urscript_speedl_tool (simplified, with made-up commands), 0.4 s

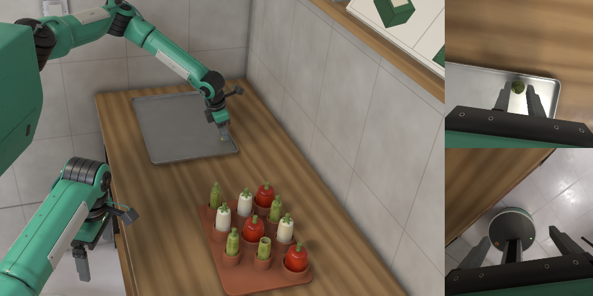R -229 814 753, 0 100 0, -19 0 -98, 110. L 53 971 1473, 25 97 7, 29 0 -96, 28. Base. Camera 1854, 3 57 82, 100 -5 0

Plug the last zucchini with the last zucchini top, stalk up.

right: speedl(in_tool([0.000, 0.000, 0.000, 0.00, 0.00, 0.00]), a=5)
right: rq_move(0)
left: speedl(in_tool([0.000, 0.001, -0.001, 0.00, 0.00, 0.00]), a=5)
left: rq_move(236)
set_base([0.000, 0.000, 0.000])
